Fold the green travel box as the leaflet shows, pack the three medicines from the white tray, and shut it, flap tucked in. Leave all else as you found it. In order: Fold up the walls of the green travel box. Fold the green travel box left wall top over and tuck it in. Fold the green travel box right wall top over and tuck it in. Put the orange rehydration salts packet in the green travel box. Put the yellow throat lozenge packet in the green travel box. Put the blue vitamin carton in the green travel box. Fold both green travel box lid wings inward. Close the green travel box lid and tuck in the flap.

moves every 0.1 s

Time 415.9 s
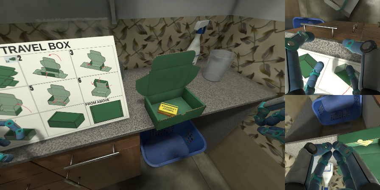C541 R561545278509591540432476569007t500490623i510500627m500510623r490500623e611531223 L417569277541591503457522412052t500533624i548500623m500467623r452500623e392535204 E512542

L497500499
L479501494500503502500e479484493
L460502488501505505500e470474487
L452502486501506507500
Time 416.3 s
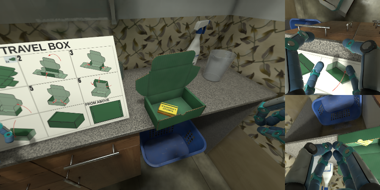C541 R561545278508591540432476569007t500490623i510500627m500510623r490500623e611531223 L410569275539592502454521414052t500533624i548500623m500467623r452500623e384529201 E512542

L451502486501506507500
L452502486501506506500
L451502487501505506500
L453501493501506507500
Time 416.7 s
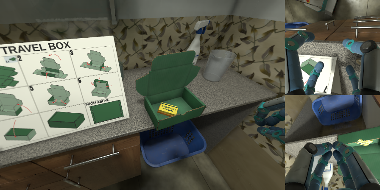C541 R561545278509591540432476569007t500490623i510500627m500510623r490500623e611531223 L386571268529596501444518419052t500533624i548500623m500467623r452500623e377520196 E512542

L455500501501507507500e487489505
L457499513501507507500e485493516
L458497523501507507500e481494526
L459496529501508507500e480493531
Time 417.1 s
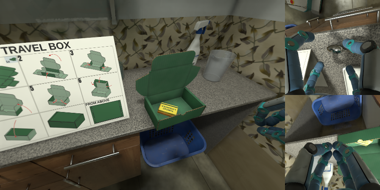C541 R561545278509591540432476569007t500490623i510500627m500510623r490500623e611531223 L366571273519598500434513426052t500533624i548500623m500467623r452500623e370515203 E512542

L460495530501508507500e482493533
L459495529501508507500
L458496526501507506500
L455497524501507506500
